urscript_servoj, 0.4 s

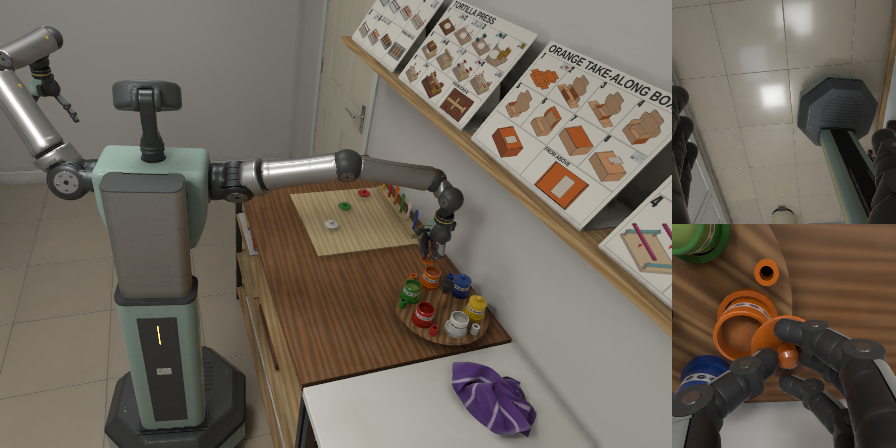R joints 30 117 -103 37 -53 71 17, -69 -875 137, 6 2 -100, 96 26 7, 12, tips 0 -13 144, 23 3 145, 0 17 147, -23 1 145. L joints -18 147 21 88 -84 53 -159, 489 413 319, 0 0 -100, 0 -100 0, 126, tips 0 76 145, 23 -74 147, 0 -74 147, -23 -74 147. Torso joints 686. Base. Camera -1219 -259 1104, 79 -19 -58, -15 -98 12
servoj([0.5304, 2.0444, -1.8046, 0.6520, -0.9240, 1.2459, 0.3022]) # right
rq_move(230) # right
set_thumb([0.000, -0.013, 0.144]) # right
set_index([0.023, 0.003, 0.145]) # right
set_middle([0.000, 0.017, 0.147]) # right
set_ring([-0.023, 0.001, 0.145]) # right
servoj([-0.3164, 2.5594, 0.3698, 1.5290, -1.4577, 0.9253, -2.7680]) # left
rq_move(0) # left
set_thumb([0.000, 0.076, 0.145]) # left
set_index([0.023, -0.074, 0.147]) # left
set_middle([0.000, -0.074, 0.147]) # left
set_ring([-0.023, -0.074, 0.147]) # left
set_torso([0.686])
set_base([0.000, 0.000, 0.0000])

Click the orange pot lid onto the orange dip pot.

servoj([0.6152, 1.9944, -2.0201, 0.5178, -0.7858, 1.3688, 0.3512]) # right
rq_move(255) # right
set_thumb([0.000, -0.006, 0.141]) # right
set_middle([0.000, 0.008, 0.144]) # right
servoj([-0.3186, 2.5600, 0.3694, 1.5272, -1.4567, 0.9247, -2.7684]) # left
set_base([0.000, 0.000, -0.0002])
